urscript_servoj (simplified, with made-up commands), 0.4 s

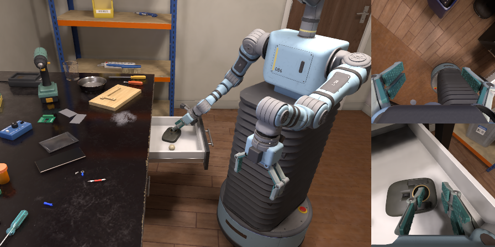R joints -26 32 93 -15 -60 -87, 222 -519 533, 24 -62 -75, -93 -36 0, 39. L joints 69 0 46 0 -115 0, 552 212 819, 0 0 -100, 0 -100 0, 120. Torso joints 188. Camera 1112 505 1355, -59 -63 -51, -75 66 5
right: servoj([-0.4507, 0.5564, 1.6216, -0.2663, -1.0515, -1.5260])
right: rq_move(171)
left: servoj([1.1974, 0.0001, 0.8017, -0.0003, -1.9994, -0.0007])
left: rq_move(0)
set_torso([0.188])

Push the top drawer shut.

right: servoj([-0.6872, 0.8047, 2.0368, -0.0428, -1.3485, -1.3335])
right: rq_move(207)
